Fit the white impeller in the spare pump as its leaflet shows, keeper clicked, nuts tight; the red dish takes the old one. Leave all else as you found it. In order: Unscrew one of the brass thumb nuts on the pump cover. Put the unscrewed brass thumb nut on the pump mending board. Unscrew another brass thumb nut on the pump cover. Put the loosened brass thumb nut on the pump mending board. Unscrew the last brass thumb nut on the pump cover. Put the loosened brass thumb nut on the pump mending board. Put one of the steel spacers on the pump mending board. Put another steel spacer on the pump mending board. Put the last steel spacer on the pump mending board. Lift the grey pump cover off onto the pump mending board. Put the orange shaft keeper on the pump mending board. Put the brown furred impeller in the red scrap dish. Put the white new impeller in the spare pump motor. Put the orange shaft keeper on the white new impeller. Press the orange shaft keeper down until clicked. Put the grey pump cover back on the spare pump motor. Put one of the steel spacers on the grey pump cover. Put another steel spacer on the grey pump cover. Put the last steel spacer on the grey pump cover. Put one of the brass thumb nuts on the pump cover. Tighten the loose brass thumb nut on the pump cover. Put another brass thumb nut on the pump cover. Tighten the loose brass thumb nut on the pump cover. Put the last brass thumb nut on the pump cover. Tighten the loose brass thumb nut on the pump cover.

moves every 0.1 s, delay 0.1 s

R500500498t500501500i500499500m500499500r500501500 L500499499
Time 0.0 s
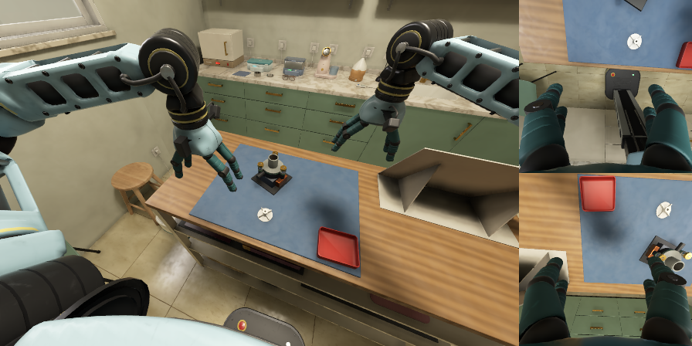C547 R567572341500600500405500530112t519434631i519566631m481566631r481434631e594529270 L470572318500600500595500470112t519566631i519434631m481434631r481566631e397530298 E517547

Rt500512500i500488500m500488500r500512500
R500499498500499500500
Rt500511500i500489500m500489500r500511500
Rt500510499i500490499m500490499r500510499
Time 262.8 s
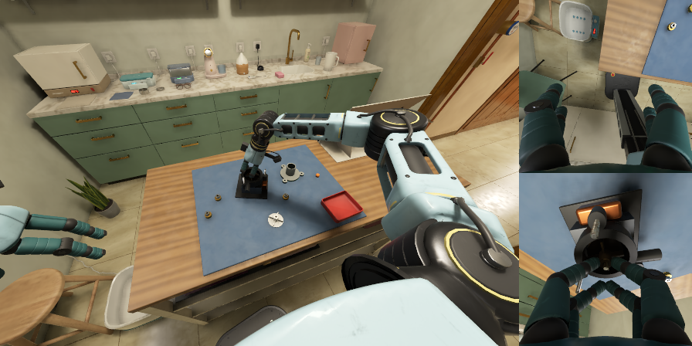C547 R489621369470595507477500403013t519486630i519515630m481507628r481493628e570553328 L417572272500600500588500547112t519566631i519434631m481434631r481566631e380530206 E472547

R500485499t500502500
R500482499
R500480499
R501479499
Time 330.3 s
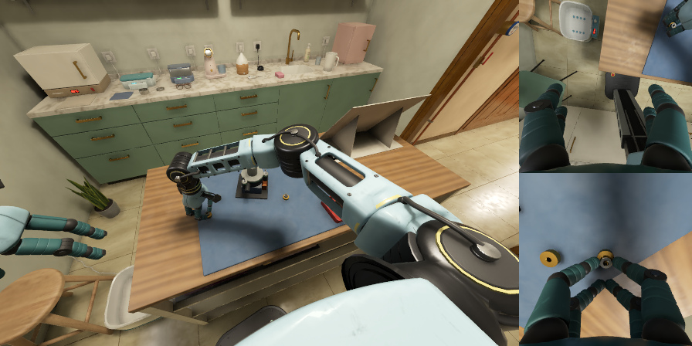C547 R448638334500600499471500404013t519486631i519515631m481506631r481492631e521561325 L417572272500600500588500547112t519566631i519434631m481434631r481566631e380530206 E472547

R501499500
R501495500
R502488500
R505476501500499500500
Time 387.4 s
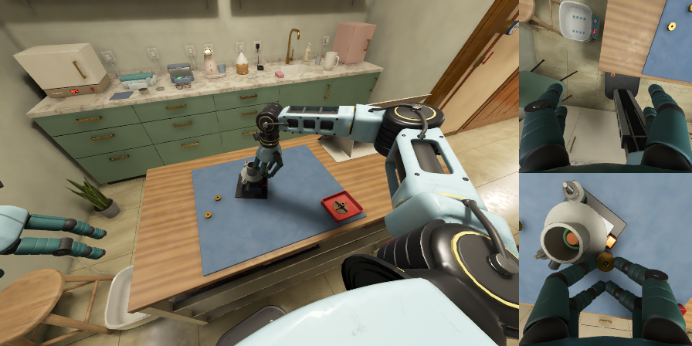C547 R508617362501600500585499553018t518483631i519518631m481506627r481493627e574549326 L417572272500600500588500547112t519566631i519434631m481434631r481566631e380530206 E472547

R505499504500459500500t500496500i500504500m500504500r500496500
R507500506500445501500t500495500i500504500m500505500r500496500
R506500508500439501500
R504500508500438500500t500499500i500501500m500507502r500494502
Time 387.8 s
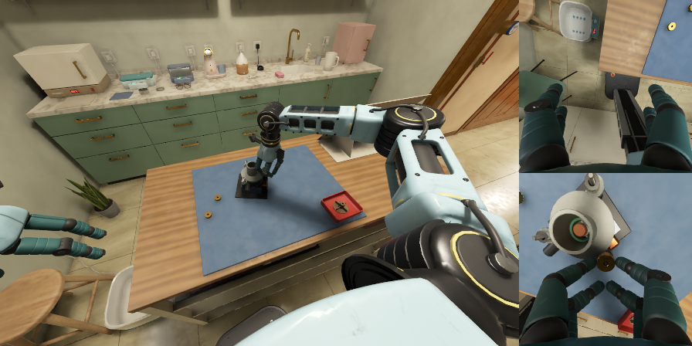C547 R509617364500600500553500585027t518479631i519522631m481510627r481489627e575550326 L417572272500600500588500547112t519566631i519434631m481434631r481566631e380530206 E472547

R502500509501437500500t501500500m500509503r500492503e495499502
R500499509501437500500t501500500m500509503r500491503e494497502
R499499509501437500500m500507502r500493502
R497499508500437500500m500505501r500495501
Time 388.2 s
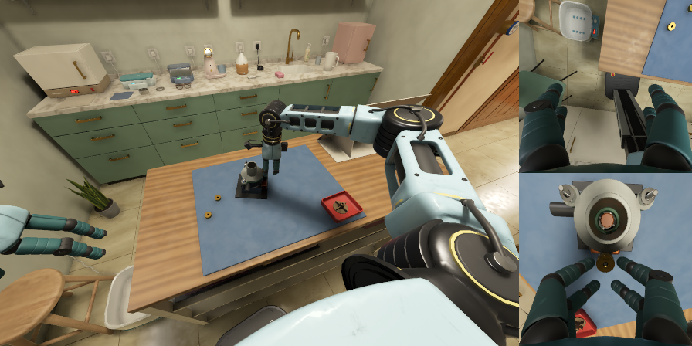C547 R509617367500600500483500599029t518478631i519523631m481518630r481482630e573550326 L417572272500600500588500547112t519566631i519434631m481434631r481566631e380530206 E472547

R496499507500441500500
R496499505500458500500
R498500502500477500500
hold
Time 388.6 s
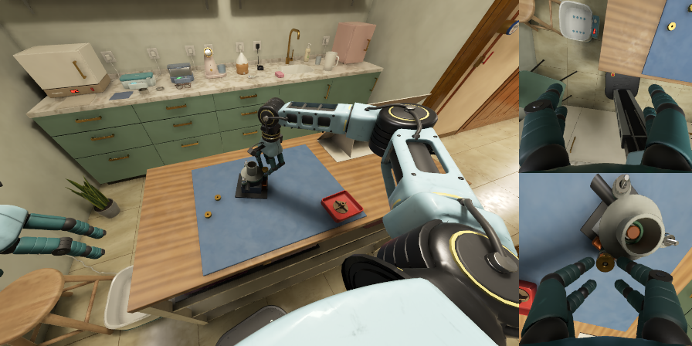C547 R508617370500600500430500571029t519478631i519523631m481521631r481478631e571550327 L417571272500600500588500547112t519566631i519434631m481434631r481566631e380530206 E472547

hold
hold
hold
R501499499501501500500t500505500i500495500m500496500r500504500
hold
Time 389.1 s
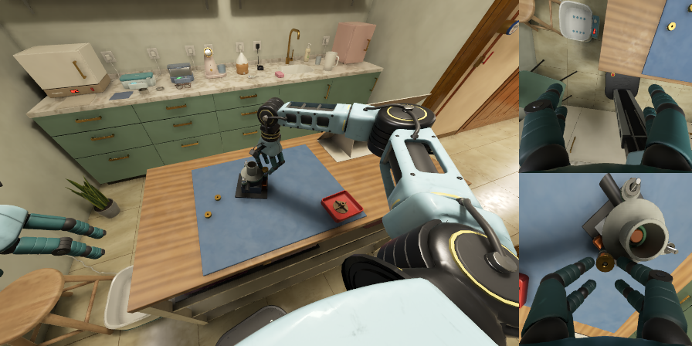C547 R508617370500600500427500568029t519478631i519523631m481522631r481478631e571550327 L417571272500600500588500547112t519566631i519434631m481434631r481566631e380530206 E472547

R501499498500502500500i500495500
R501499499500502500500t500499500i500495500m500496500r500504500
R500499499500502500500i500500499m500496501r500504501
R501500498500505500500t500503499i500496499m500498500r500502500
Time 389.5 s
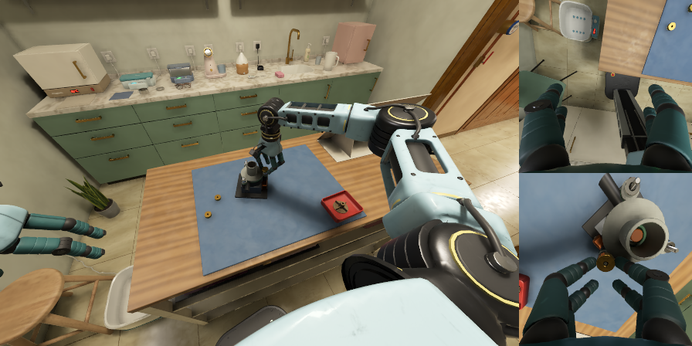C547 R508617370500600500428500570023t519480631i519519632m481517631r481483631e571550327 L417571272500600500588500547112t519566631i519434631m481434631r481566631e380530206 E472547

R502500496500522500500t500509497i500489496m500492497r500508497
R504499493500540500500t500514495i500482493m500486493r500514493
R505499491500554500500i500480492m500485493r500516493
R504499490500560500500t500513496i500480492e505497498
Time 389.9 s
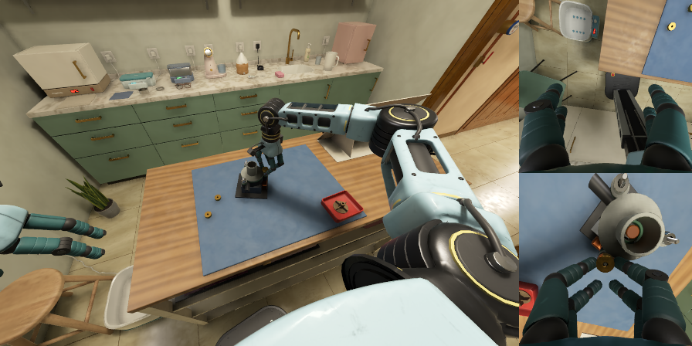C547 R509617369500600500451500587019t519483630i519517631m481508627r481492627e573550327 L417571272500600500588500547112t519566631i519434631m481434631r481566631e380530206 E472547

R502499489500562500500r500507497
R500499489500562500500
R499499489500562500500
R497499490500562500500
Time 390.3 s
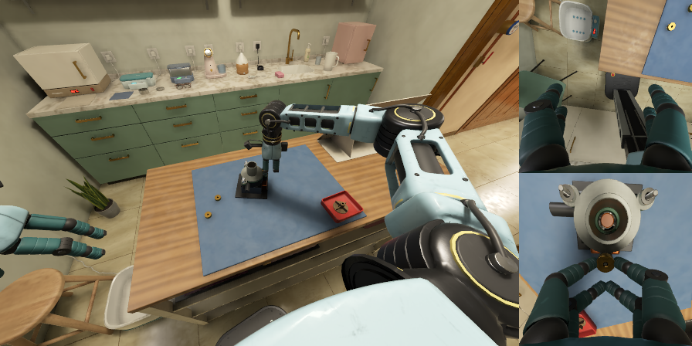C547 R509617366500600500519500598018t518483631i519517631m481506627r481494627e574550326 L417572272500600500588500547112t519566631i519434631m481434631r481566631e380530206 E472547

R495499490500562501500
R494499491500559501500e497497501
R496499494500542501500
R498499496500523500500
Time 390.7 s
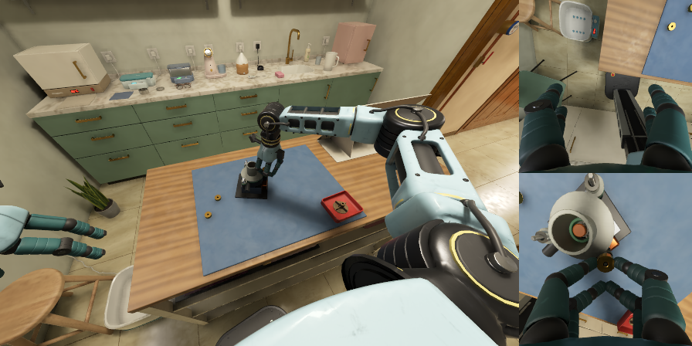C547 R508617363500600500578500563018t518483631i519517631m481506627r481494627e574550326 L417572272500600500588500547112t519566631i519434631m481434631r481566631e380530206 E472547

hold
hold
hold
hold
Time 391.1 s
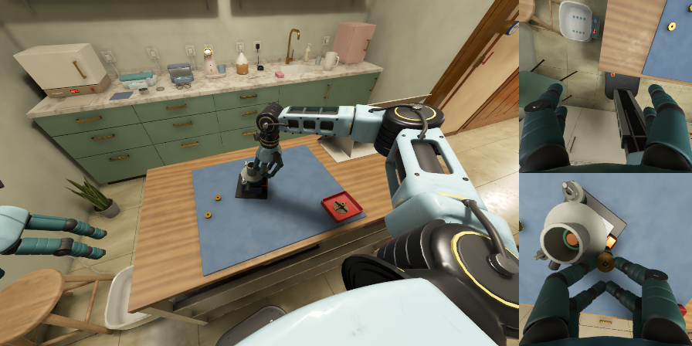C547 R507617362500600500585499553018t518483631i519517631m481506627r481494627e574549326 L417572272500600500588500547112t519566631i519434631m481434631r481566631e380530206 E472547

R501499499500499500500t500506498i500489497m500497499r500503499
R501499499500495500500t499500500i500499500m500499500r500499500
R503499501500479500500t500498500i500502500m500502500r500498500
R505499503500460500500t500496500i500504500m500504500r500496500
R506499506500445500500t500496500i500504499m500505500r500496500
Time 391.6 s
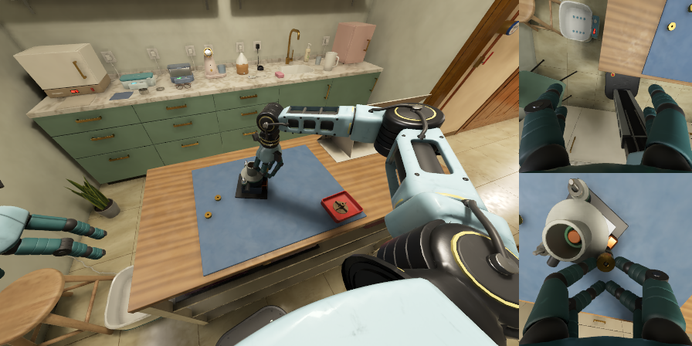C547 R508617363500600500573500568024t518481631i519520631m481508627r481492627e574550326 L417572272500600500588500547112t519566631i519434631m481434631r481566631e380530206 E472547

R506500507500439500500t500497500
R504500508500438500500t500499500i500501500m500506502r500493502
R503500509500437500500m500508503r500492503
R500499509500437500500m500509503r500491503e494499502
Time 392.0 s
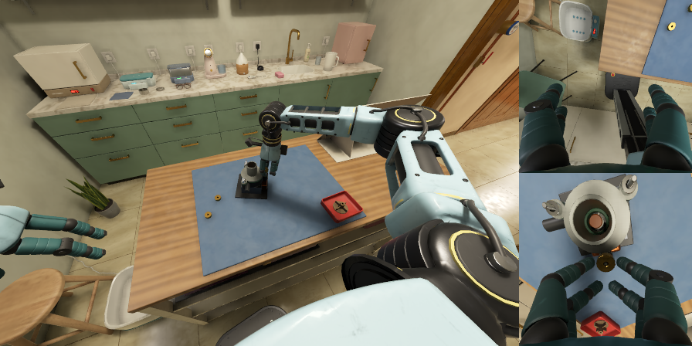C547 R510617366500600500511500599029t518478631i519523631m481514628r481486629e574551326 L417572272500600500588500547112t519566631i519434631m481434631r481566631e380530206 E472547

R499499509500437500500t500499500m500507502r500493502e492499503
R497499508501437500500m500505501r500495501e492499503
R496499508501440500500m500503501e491499503
R496499505501457500500r500498501e492500503
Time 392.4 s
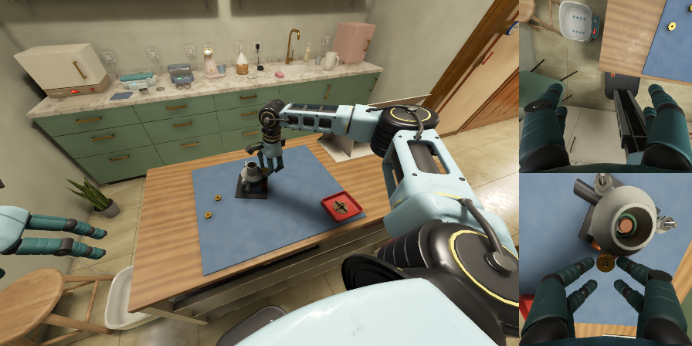C547 R509617369500600500442500582029t518477631i519523631m481521630r481479630e572550327 L417572272500600500588500547112t519566631i519434631m481434631r481566631e380530206 E472547

R498499502500477500500
hold
hold
hold
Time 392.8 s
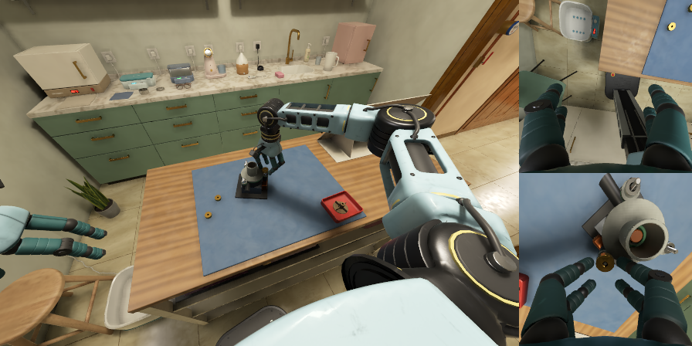C547 R508617370500600500427500568029t518477631i519523631m481522631r481478631e571550327 L417572272500600500588500547112t519566631i519434631m481434631r481566631e380530206 E472547

hold
Rt500505500i500495500m500495500r500505500
R501500499500501500500
R501500499500502500500i500495500r500505500
Rt501500500m500495500r500505500
R501499499500503500500t500503499i500494498m500496499r500505498
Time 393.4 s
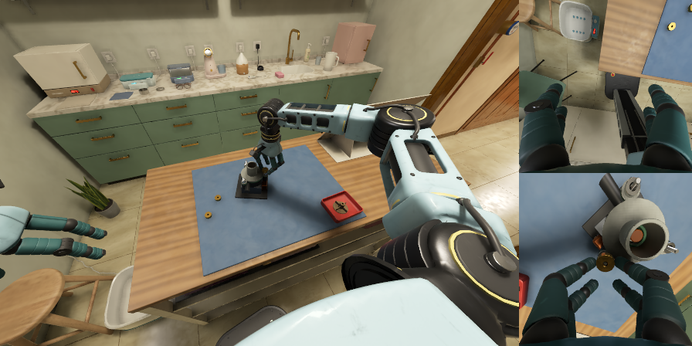C547 R508617370500600500428500569023t518481631i519519632m481518631r481482631e571550327 L417572272500600500588500547112t519566631i519434631m481434631r481566631e380530206 E472547

R501499498500506500500t500508497i500487495m500490496r500511495
R502499496500522500500t500513495i500480492m500484493r500517492
R504499493500540500500t500513495i500480492m500485493
R504499491500554500500t500513495i500480492
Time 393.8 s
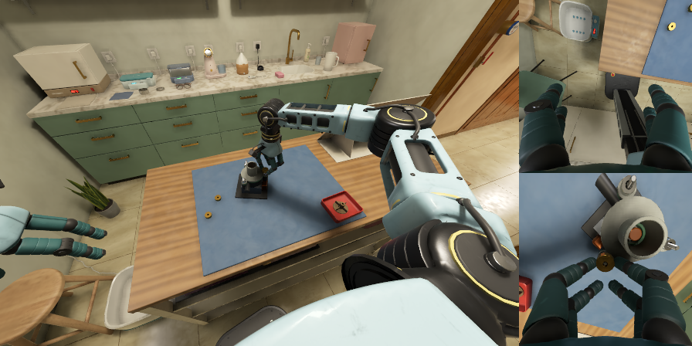C547 R509617369500600500438500579019t518482630i519517631m481507627r481494627e572551327 L417572272500600500588500547112t519566631i519434631m481434631r481566631e380530206 E472547

R504499489500560500500r500507497
R502499489500561500500m500492497
R500499489500562500500e502497499
R498499489500562500500
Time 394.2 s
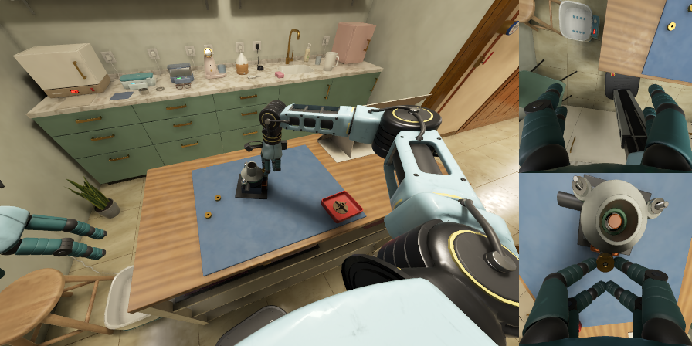C547 R510617366500600500501500600019t518483630i519517631m481506627r481494627e574551326 L417572272500600500588500547112t519566631i519434631m481434631r481566631e380530206 E472547

R497499489500562500500
R495499490500562500500
R494499491500559500500
R495499494500542501500
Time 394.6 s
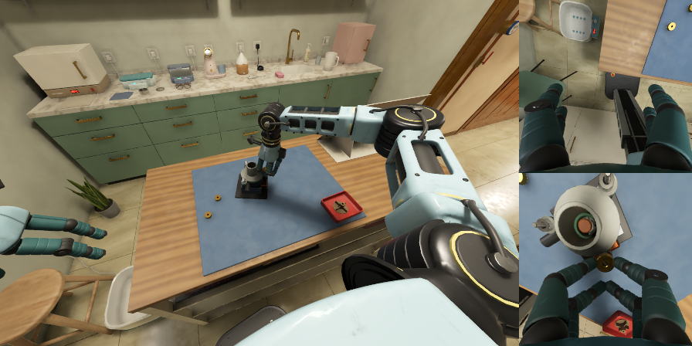C547 R508617363501600500567499575019t518483630i519517631m481506627r481494627e574550326 L417572272500600500588500547112t519566631i519434631m481434631r481566631e380530206 E472547

R498499496500523501500
hold
hold
hold
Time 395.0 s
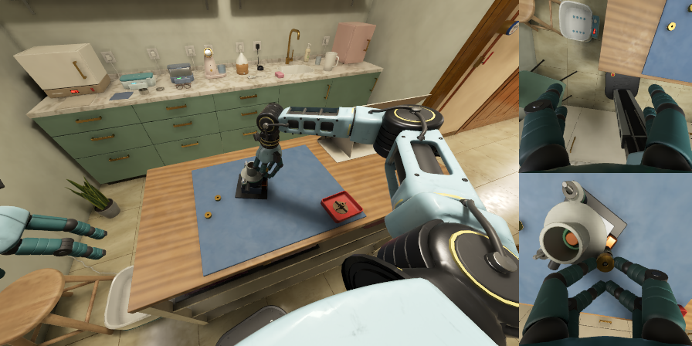C547 R507617362500600500585500553019t518483630i519517631m481506627r481494627e574550326 L417572272500600500588500547112t519566631i519434631m481434631r481566631e380530206 E472547

hold
R500499498500499500500t500506498i500490496m500496498r500504498
R501499499500495500500t500501500i500501500m500499500r500499500
R503499501500478500500t500498500i500502500m500502500r500498500
R505499503500460500500t500496500i500504500m500504500r500496500e499497500
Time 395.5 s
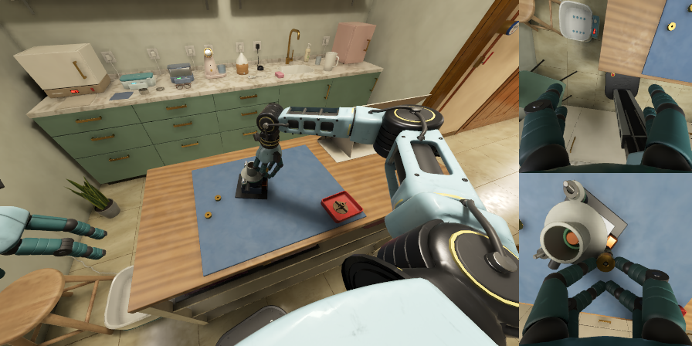C547 R508617363500600500581500559022t518482630i519520631m481507628r481493627e574550326 L417572272500600500588500547112t519566631i519434631m481434631r481566631e380530206 E472547

R506499506500445500500t500496500m500504500
R506499508501439500500
R504499509501438500500t500501500m500507501r500493502
R503500509500437500500t500500501m500509502r500491503
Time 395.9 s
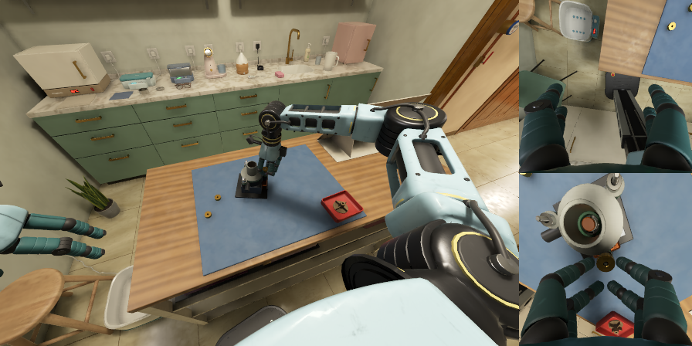C547 R509617365500600500528500596028t518478630i519522631m481511628r481489627e575549326 L417571272500600500588500547112t519566631i519434631m481434631r481566631e380530206 E472547

R501499509500437500500m500510503r500490503
R499499509500437500500r500492502
R497499508501437500500m500505501
R495500507501441500500t500499500m500503501r500497501e491499503
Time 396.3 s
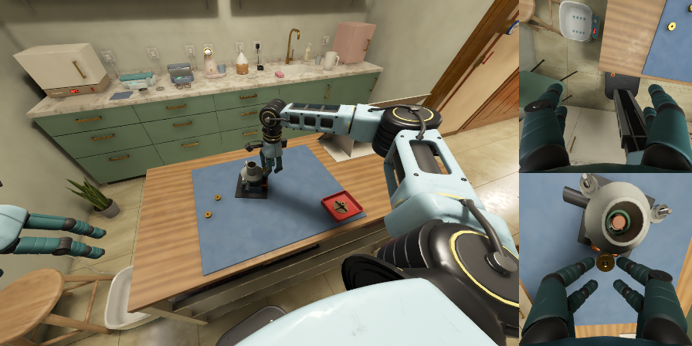C547 R509617368500600500457500590028t518478631i519522631m481520631r481479630e573550327 L417571272500600500588500547112t519566631i519434631m481434631r481566631e380530206 E472547

R496499505501458500500
R498499502500477500500
hold
hold
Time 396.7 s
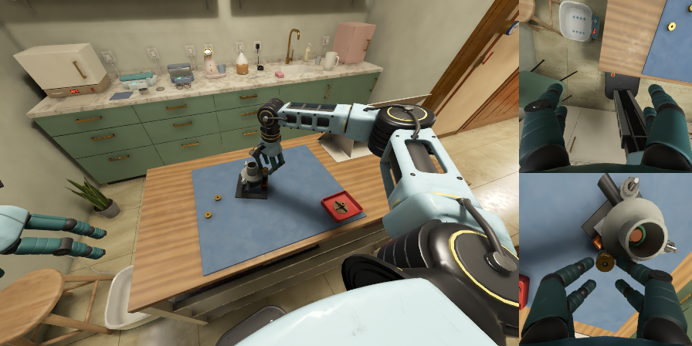C547 R508617370500600500427500569029t518477631i519522631m481522631r481478631e571550327 L417572272500600500588500547112t519566631i519434631m481434631r481566631e380530206 E472547

hold
hold
Rt501505500i500495500m500495500r500504500
R500500499501501500500
R500500499501502500500t500505500m500495500r500504500
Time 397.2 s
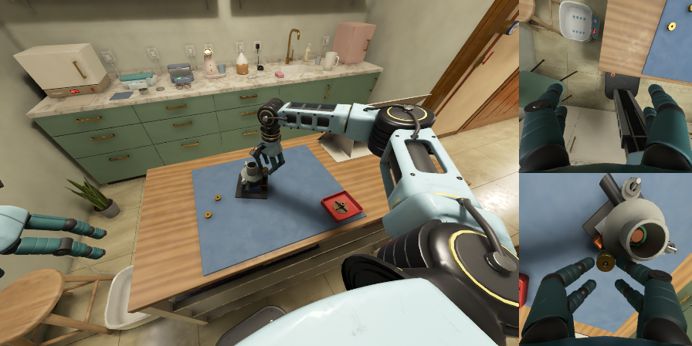C547 R508617370500600500427500569023t519480631i519520631m481519631r481480631e571550327 L417572272500600500588500547112t519566631i519434631m481434631r481566631e380530206 E472547

R501500498500502500500t500501500i500498500m500495500r500504500
R501499499500502500500i500501500r500504500
R501499498500506500500t500506498i500492498m500493498r500506498
R502500496500522500500t500511496i500484494m500487494r500512495
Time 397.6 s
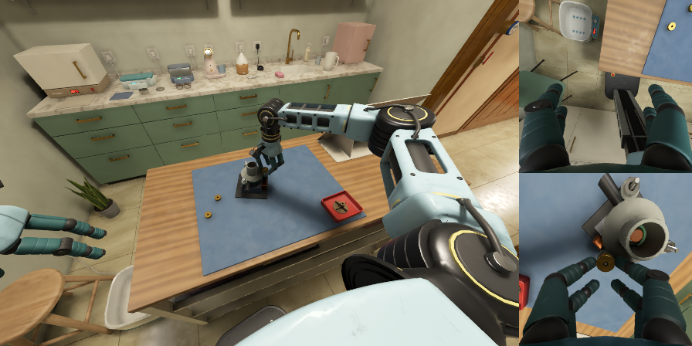C547 R508617370500600500429500571022t519481631i519519631m481515631r481485631e571550327 L417572272500600500588500547112t519566631i519434631m481434631r481566631e380530206 E472547

R504500493500540500500t500514495i500479492m500483492r500516493
R504499491500554500500
R504499490500560500500t500514495i500479492
R502499489500562500500e504496498
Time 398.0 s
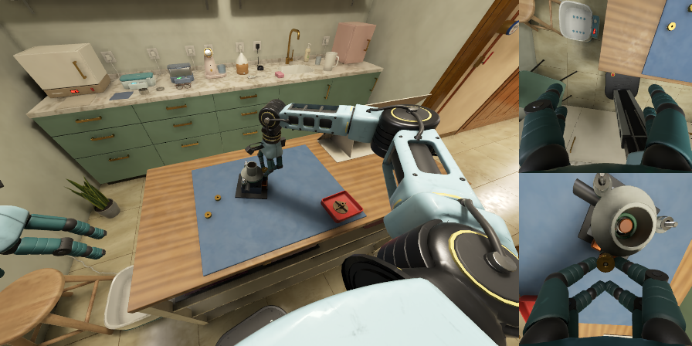C547 R509617368500600500475500597019t518483631i519518631m481505627r481493627e573551326 L417572272500600500588500547112t519566631i519434631m481434631r481566631e380530206 E472547

R500499489500562500500
R498499489500562500500
R497499490500562500500
R495499491500562501500
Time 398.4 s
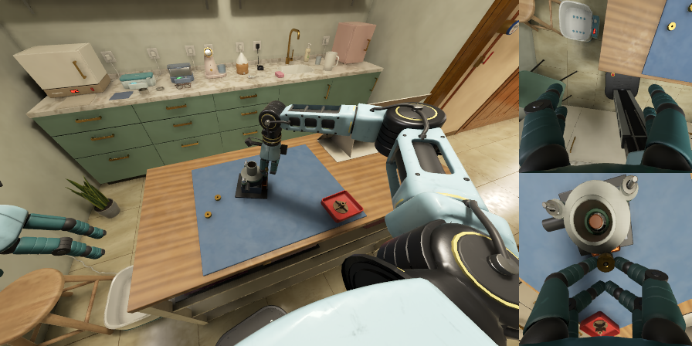C547 R509617364501600500544499590019t518483631i519518631m481505627r481493627e574549326 L417571272500600500588500547112t519566631i519434631m481434631r481566631e380530206 E472547

R495499492500559501500
R496499494500542501500
R498499496500523500500
hold
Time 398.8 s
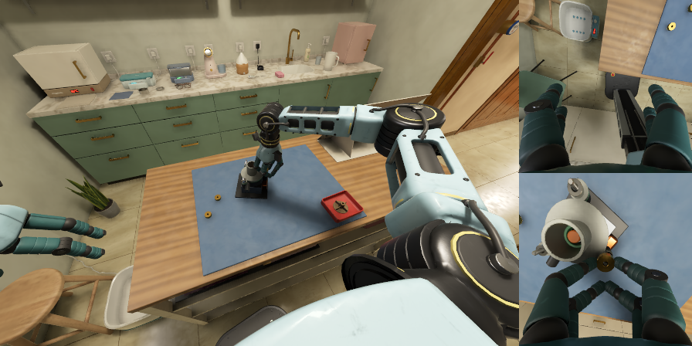C547 R508617363500600500584500554019t518483631i519518631m481505627r481493627e574550326 L417571272500600500588500547112t519566631i519434631m481434631r481566631e380530206 E472547

hold
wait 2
R501499499500499500500t500507498i500489496m500496498r500504498
R501499499500495500500t499500500i500499500m500499500r500499500
R503499501500479500500t500498500i500502500m500502500r500498500
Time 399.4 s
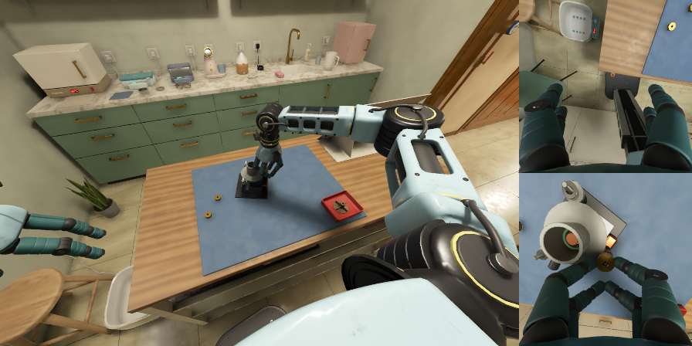C547 R508617362501600500585499553019t519483631i519518631m481505627r481493627e574550326 L417571272500600500588500547112t519566631i519434631m481434631r481566631e380530206 E472547

R505499503500460500500t500496500i500504500m500504500r500496500
R506500506500445500500t500495500i500504500m500505500r500496500e500500500
R506500508500439500500t500497500e498499501
R504500509500438500500i500501500m500509502r500493502e497498501
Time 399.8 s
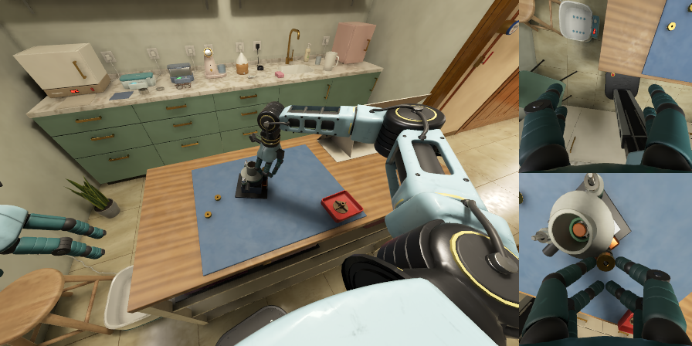C547 R509617364500600500553500585028t518478631i519522631m481509627r481489627e574550326 L417572272500600500588500547112t519566631i519434631m481434631r481566631e380530206 E472547

R502499509500437500500m500510503r500492503
R500499509500437500500m500510503r500491503
R499499508500437500500m500507502
R497500508500437500500r500496501
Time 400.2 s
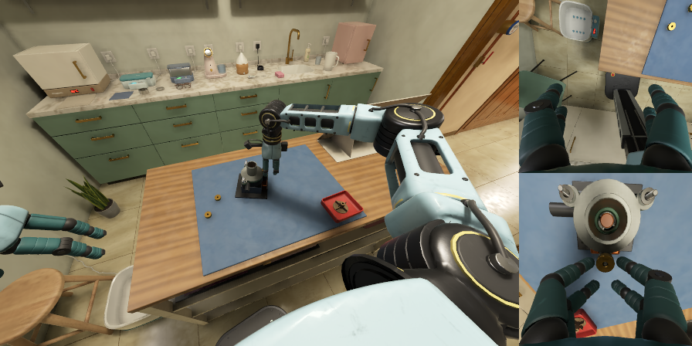C547 R509617367500600500483500599029t518478631i519523631m481519630r481481630e573550326 L417572272500600500588500547112t519566631i519434631m481434631r481566631e380530206 E472547

R496500507500440500500m500503501
R497499505501457500500r500498501
R498499502
hold
